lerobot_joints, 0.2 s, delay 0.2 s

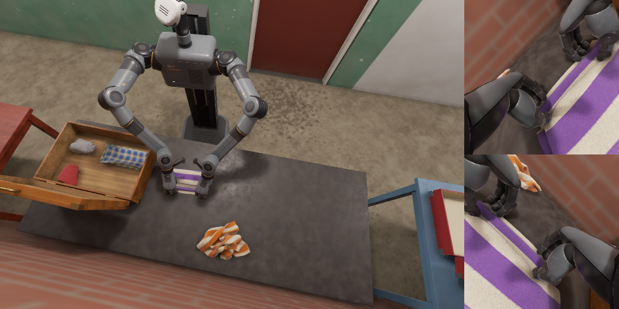R joints 92 34 -125 89 39 -34 108, 643 -30 778, 0 1 -100, 99 14 0, 28, tips 16 24 124, 26 69 125, 6 67 124, -14 66 121. L joints 84 51 -118 92 37 -26 87, 648 124 780, 0 0 -100, -96 29 1, 24, tips 16 -26 123, 25 -67 124, 6 -65 124, -14 -62 121. Torso joints 616. Base. Camera 930 286 1999, -39 -1 -92, -9 100 3
{"right_j1.pos": 92.3, "right_j2.pos": 34.4, "right_j3.pos": -124.8, "right_j4.pos": 88.9, "right_j5.pos": 39.4, "right_j6.pos": -33.7, "right_j7.pos": 108.5, "right_grip.pos": 29, "right_thumb_x.pos": 15.9, "right_thumb_y.pos": 23.6, "right_thumb_z.pos": 123.6, "right_index_x.pos": 25.5, "right_index_y.pos": 69.0, "right_index_z.pos": 124.8, "right_middle_x.pos": 5.6, "right_middle_y.pos": 66.6, "right_middle_z.pos": 124.3, "right_ring_x.pos": -14.3, "right_ring_y.pos": 65.9, "right_ring_z.pos": 120.8, "left_j1.pos": 83.8, "left_j2.pos": 50.6, "left_j3.pos": -117.6, "left_j4.pos": 91.9, "left_j5.pos": 36.5, "left_j6.pos": -25.5, "left_j7.pos": 86.8, "left_grip.pos": 25, "left_thumb_x.pos": 15.8, "left_thumb_y.pos": -25.5, "left_thumb_z.pos": 123.1, "left_index_x.pos": 25.4, "left_index_y.pos": -67.3, "left_index_z.pos": 124.3, "left_middle_x.pos": 5.6, "left_middle_y.pos": -64.7, "left_middle_z.pos": 124.5, "left_ring_x.pos": -13.9, "left_ring_y.pos": -62.3, "left_ring_z.pos": 121.4, "t1.pos": 616.3, "forward.pos": 0.0, "left.pos": 0.0, "turn_left.pos": 0.0}

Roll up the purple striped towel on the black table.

{"right_j1.pos": 91.6, "right_j2.pos": 34.4, "right_j3.pos": -124.7, "right_j4.pos": 89.5, "right_j5.pos": 38.7, "right_j6.pos": -34.2, "right_j7.pos": 108.9, "right_grip.pos": 14, "right_thumb_x.pos": 17.0, "right_thumb_y.pos": 30.9, "right_thumb_z.pos": 123.7, "right_index_x.pos": 24.3, "right_index_y.pos": 60.4, "right_index_z.pos": 124.9, "right_middle_x.pos": 5.6, "right_middle_y.pos": 60.3, "right_middle_z.pos": 124.3, "right_ring_x.pos": -14.1, "right_ring_y.pos": 58.9, "right_ring_z.pos": 120.8, "left_j1.pos": 83.6, "left_j2.pos": 50.7, "left_j3.pos": -118.4, "left_j4.pos": 92.3, "left_j5.pos": 34.1, "left_j6.pos": -25.2, "left_j7.pos": 89.2, "left_grip.pos": 15, "left_thumb_x.pos": 16.5, "left_thumb_y.pos": -29.9, "left_thumb_z.pos": 123.4, "left_index_x.pos": 25.2, "left_index_y.pos": -61.8, "left_index_z.pos": 124.3, "left_middle_x.pos": 5.6, "left_middle_y.pos": -56.8, "left_middle_z.pos": 124.5, "left_ring_x.pos": -12.6, "left_ring_y.pos": -52.7, "left_ring_z.pos": 120.9, "t1.pos": 617.4, "forward.pos": 0.0, "left.pos": 0.0, "turn_left.pos": 0.0}
